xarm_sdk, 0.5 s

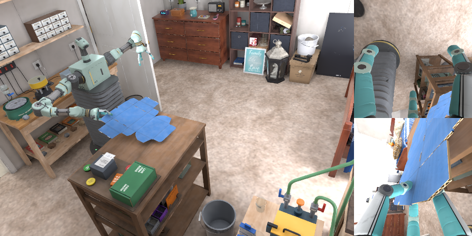R 506 -304 941, 79 54 -30, -34 -2 -94, 0, tips 0 -9 146, 5 4 146, -5 5 145. L 316 403 1036, 18 0 -98, 82 56 15, 142, tips 0 82 147, 71 -41 147, -71 -41 147. Base. Camera 1910 -1314 2053, -49 63 -60, 84 53 -13
right.set_servo_cartesian([506.2, -303.6, 940.9, -107.5, 9.4, -58.3])
right.set_gripper_position(0)
right.move_thumb(0.0, -8.6, 145.8)
right.move_index(5.3, 3.9, 146.1)
right.move_middle(-4.8, 4.7, 145.3)
left.set_servo_cartesian([315.6, 402.9, 1036.0, 171.5, 5.8, 123.4])
left.set_gripper_position(850)
left.move_thumb(0.0, 82.0, 146.6)
left.move_index(71.1, -41.0, 146.5)
left.move_middle(-71.1, -41.0, 146.5)
base.move(0.0, 0.0, 0.0)

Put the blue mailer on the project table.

right.set_servo_cartesian([503.1, -304.3, 913.7, -106.5, 10.5, -58.0])
right.set_gripper_position(144)
right.move_thumb(0.0, 13.0, 131.9)
right.move_index(-20.2, -12.2, 123.5)
right.move_middle(20.4, -11.5, 123.3)
left.set_servo_cartesian([315.8, 403.2, 1035.9, 171.5, 5.8, 123.4])
base.move(0.1, 0.2, 0.0)
